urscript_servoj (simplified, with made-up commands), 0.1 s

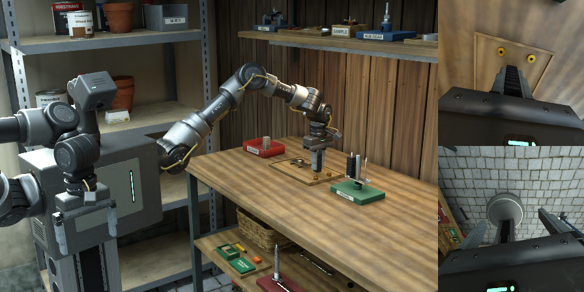R joints 138 28 -94 131 -74 44 -162, 351 -163 155, 0 0 -100, 0 -100 0, 110. L joints -8 128 -52 74 -36 51 -106, 233 811 46, 0 0 -100, -18 -98 0, 22. Torso joints 562. Base. Camera 1298 -552 679, -73 61 -30, 65 76 -4
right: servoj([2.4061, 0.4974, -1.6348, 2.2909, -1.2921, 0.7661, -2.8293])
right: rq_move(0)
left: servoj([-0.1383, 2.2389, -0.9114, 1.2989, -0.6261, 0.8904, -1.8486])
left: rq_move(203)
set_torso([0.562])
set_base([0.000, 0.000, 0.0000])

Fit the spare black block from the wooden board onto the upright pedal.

right: servoj([2.4055, 0.4976, -1.6357, 2.2902, -1.2924, 0.7654, -2.8307])
left: servoj([-0.1965, 2.2809, -0.8582, 1.2590, -0.6357, 0.9605, -1.8302])
left: rq_move(255)
